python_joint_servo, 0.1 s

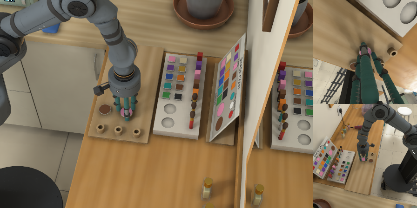R joints -27 52 48 115 -5 20 -75, 507 -66 29, -1 0 -100, 72 -69 0, 40. Torso joints 793. Base. Camera 237 -1028 1477, 21 54 -82, 94 -35 1
arm.servo_j([-0.479, 0.899, 0.835, 2.008, -0.093, 0.351, -1.315])
arm.gripper.move(0.040)
torso.move(0.793)
base.move(0.000, 0.000, 0.000)

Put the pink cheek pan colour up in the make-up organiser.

arm.servo_j([-0.474, 0.893, 0.828, 2.003, -0.095, 0.365, -1.318])
arm.gripper.move(0.035)
base.move(0.000, 0.000, -0.001)
